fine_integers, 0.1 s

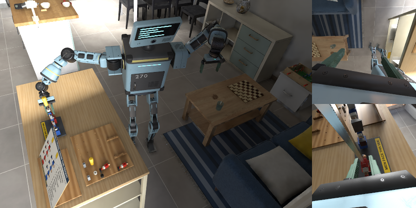R 167 -749 116, 70 18 -69, 25 -97 0, 29. L 334 367 513, 0 0 -100, 0 -100 0, 110. Base. Camera 1423 -359 1403, -67 23 -71, 25 97 8
16660,-74891,11640,-27811,-3525,-11951,2871,33375,36662,51301,31413,6,-25,11000,0,0,0

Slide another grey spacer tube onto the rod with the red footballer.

16212,-74991,11900,-27809,-3520,-11954,2871,33375,36661,51303,31414,6,-25,11000,4,-11,0
